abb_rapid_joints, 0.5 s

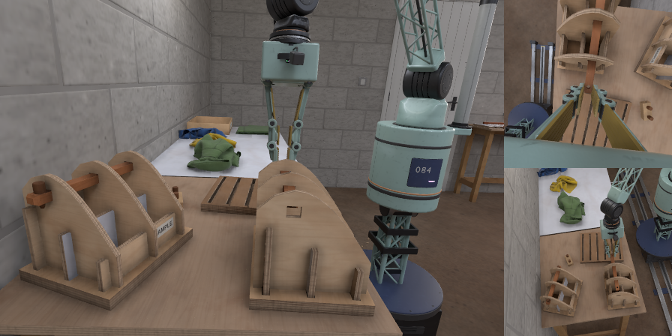R joints 52 40 98 9 37 -55, 571 -632 175, 13 -1 -99, -6 -100 0, 19. Torso joints 156. Camera 1235 -729 338, -96 4 -28, 3 100 4
MoveAbsJ [51.6,40.4,97.8,9.0,37.4,-55.0], vmax, fine, tool0;
g_MoveTo 19.3;
Set_torso [156.5];

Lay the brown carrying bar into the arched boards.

MoveAbsJ [49.3,42.4,93.3,9.2,38.9,-52.7], vmax, fine, tool0;
g_MoveTo 0.0;
